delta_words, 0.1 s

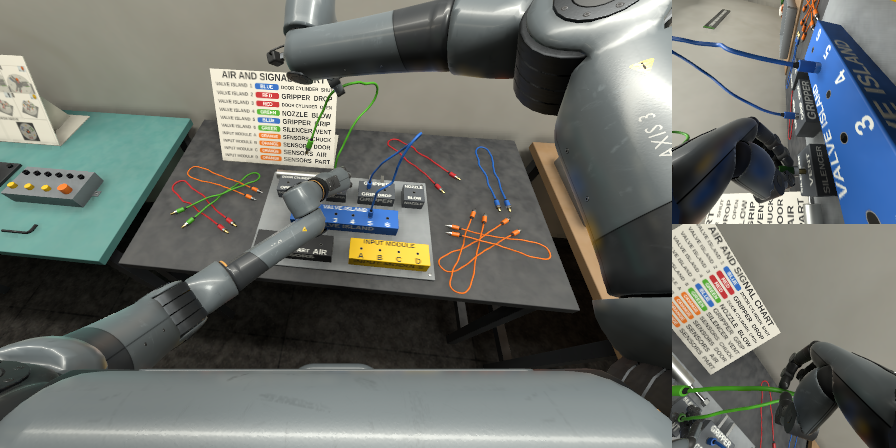R 12 351 600, 35 94 1, 1 -1 100, 0, tips 16 36 107, 24 53 108, 6 45 64, -14 43 56. L 0 624 556, -9 69 72, -92 21 -32, 6, tips 16 -35 123, 24 -56 124, 6 -58 124, -13 -53 121. Base. Head 0 57. Camera 715, 0 84 54, 100 0 0

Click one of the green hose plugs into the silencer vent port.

R away 1t502506497i500494497m500500500r500500500 L right 1 down 2 away 4 tipright 1 close 6t509467484i498521489m500514493r500500500 B500500500
